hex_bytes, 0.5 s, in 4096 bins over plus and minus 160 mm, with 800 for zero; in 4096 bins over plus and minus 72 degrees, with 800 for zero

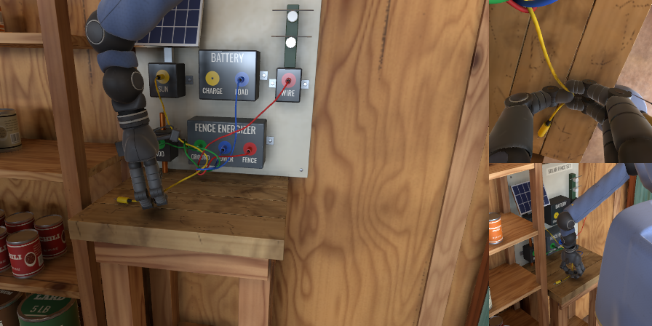R -187 305 685, 19 98 3, 14 0 -99, 0, tips 0 -6 156, 15 1 159, -15 3 158. Camera 1093, 1 29 96, 100 -2 0

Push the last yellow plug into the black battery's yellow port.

81880280E800801808FFF800800800800800800800800800
